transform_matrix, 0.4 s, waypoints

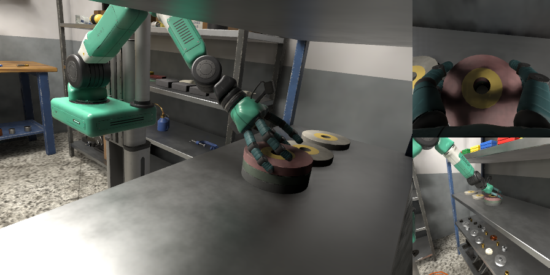R 3 744 68, -17 81 -55, 98 20 -1, 102, tips 18 -59 147, 18 59 147, -18 80 140, -18 -78 140. Camera 546 947 272, -74 -59 -32, -64 76 8
matrix: -0.106 0.979 -0.173 0.003 0.545 0.203 0.814 0.744 0.832 -0.008 -0.555 0.068; gripper: 0.102; thumb: 0.018 -0.059 0.147; index: 0.018 0.059 0.147; middle: -0.018 0.080 0.140; ring: -0.018 -0.078 0.140

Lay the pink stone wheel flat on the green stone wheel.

matrix: -0.109 0.979 -0.171 0.004 0.547 0.202 0.812 0.743 0.830 -0.005 -0.558 0.068; gripper: 0.126; thumb: 0.018 -0.091 0.135; index: 0.018 0.092 0.135; middle: -0.018 0.058 0.149; ring: -0.018 -0.059 0.149
